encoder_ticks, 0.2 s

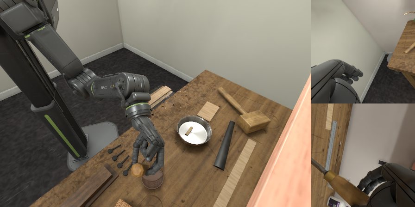R joints 19 12 51 100 -44 -65 -37, 314 -684 1145, -57 -63 -52, 74 -67 -1, 22, tips 14 23 104, 20 57 105, 6 58 105, -8 35 47, -19 35 42. L joints 155 12 -116 100 115 -69 77, 440 -26 1468, 0 0 -100, -100 0 0, 81, tips 13 10 103, 18 -89 104, 3 -90 105, -11 -90 102, -24 -88 86. Torso joints 938. Camera 298 -830 1518, 22 65 -73, 95 -31 1
2266,2180,2626,3189,1550,1309,1623,22,14,23,104,20,57,105,6,58,105,-8,35,47,-19,35,42,3808,2190,733,3188,3359,1269,2921,81,13,10,103,18,-89,104,3,-90,105,-11,-90,102,-24,-88,86,938

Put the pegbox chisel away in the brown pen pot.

2217,2173,2597,3130,1531,1348,1726,7,17,53,91,18,40,100,5,43,99,-8,34,47,-18,35,42,3808,2189,733,3189,3359,1269,2922,81,13,10,103,18,-89,104,3,-90,105,-11,-90,102,-24,-88,86,938
